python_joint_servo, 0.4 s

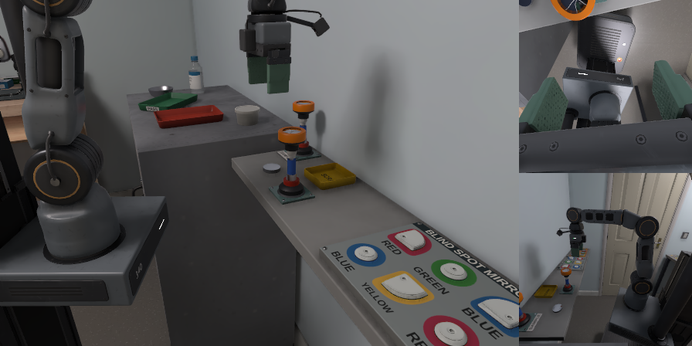R joints -11 3 90 0 88 -10, 443 70 267, -1 -1 -100, 36 -93 1, 94. Torso joints 493. Base. Camera 445 -630 394, -3 91 -41, 100 2 -2
arm.servo_j([-0.185, 0.055, 1.568, -0.008, 1.528, -0.180])
arm.gripper.move(0.094)
torso.move(0.493)
base.move(0.000, 0.000, 0.000)

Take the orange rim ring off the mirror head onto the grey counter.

arm.servo_j([-0.232, 0.155, 1.544, -0.001, 1.446, -0.142])
arm.gripper.move(0.081)
